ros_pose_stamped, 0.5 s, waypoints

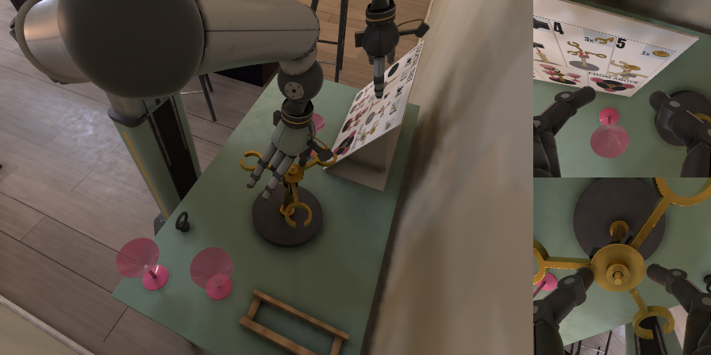R 422 -83 221, 3 -2 -100, -32 -95 1, 49, tips 0 -36 146, 23 102 129, 0 31 147, -23 102 129. L 519 202 302, 30 -2 -95, 21 -97 9, 50, tips 0 35 145, 23 -99 132, 0 -33 146, -23 -102 129. Base. Camera 570 -487 761, -28 53 -80, 88 48 1
right_pose: {position: {x: 0.4224, y: -0.0835, z: 0.2205}, orientation: {x: 0.986, y: -0.163, z: 0.017, w: 0.010}}
right_gripper: {position: 0.0492}
right_thumb: {thumb_x: 0.0000, thumb_y: -0.0361, thumb_z: 0.1459}
right_index: {index_x: 0.0230, index_y: 0.1023, index_z: 0.1292}
right_middle: {middle_x: 0.0000, middle_y: 0.0309, middle_z: 0.1466}
right_ring: {ring_x: -0.0230, ring_y: 0.1023, ring_z: 0.1293}
left_pose: {position: {x: 0.5191, y: 0.2017, z: 0.3022}, orientation: {x: 0.982, y: 0.110, z: 0.150, w: 0.028}}
left_gripper: {position: 0.0500}
left_thumb: {thumb_x: 0.0000, thumb_y: 0.0350, thumb_z: 0.1446}
left_index: {index_x: 0.0230, index_y: -0.0990, index_z: 0.1324}
left_middle: {middle_x: 0.0000, middle_y: -0.0327, middle_z: 0.1464}
left_ring: {ring_x: -0.0230, ring_y: -0.1025, ring_z: 0.1290}
base: {forward: 0.0000, left: 0.0000, turn_left: 0.000}

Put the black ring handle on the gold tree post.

right_pose: {position: {x: 0.4143, y: -0.1085, z: 0.2856}, orientation: {x: 0.948, y: -0.288, z: 0.107, w: -0.079}}
right_gripper: {position: 0.0460}
right_thumb: {thumb_x: 0.0000, thumb_y: -0.0324, thumb_z: 0.1448}
right_index: {index_x: 0.0230, index_y: 0.1031, index_z: 0.1284}
right_middle: {middle_x: 0.0000, middle_y: 0.0307, middle_z: 0.1467}
right_ring: {ring_x: -0.0230, ring_y: 0.1017, ring_z: 0.1300}
left_pose: {position: {x: 0.5186, y: 0.2012, z: 0.3027}, orientation: {x: 0.982, y: 0.110, z: 0.150, w: 0.027}}
left_gripper: {position: 0.0497}
left_thumb: {thumb_x: 0.0000, thumb_y: 0.0354, thumb_z: 0.1446}
left_index: {index_x: 0.0230, index_y: -0.1030, index_z: 0.1285}
left_middle: {middle_x: 0.0000, middle_y: -0.0329, middle_z: 0.1465}
left_ring: {ring_x: -0.0230, ring_y: -0.1018, ring_z: 0.1294}
base: {forward: 0.0000, left: -0.0001, turn_left: 0.000}
